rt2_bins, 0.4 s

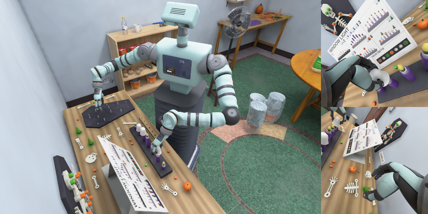R 421 -351 249, 0 0 -100, 91 42 0, 45, tips 12 11 104, 20 68 105, 5 68 105. L 478 77 140, 0 -1 -100, -97 24 0, 27, tips 13 -20 104, 20 -60 105, 5 -59 105. Base. Camera 994 382 957, -67 -37 -65, -47 88 -2

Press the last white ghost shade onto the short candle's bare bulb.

0 128 128 128 128 128 128 113 128 128 128 128 128 128 128 128 128 128 128 107 128 128 126 216 128 128 128 128 128 128 128 128 128 128 128 128
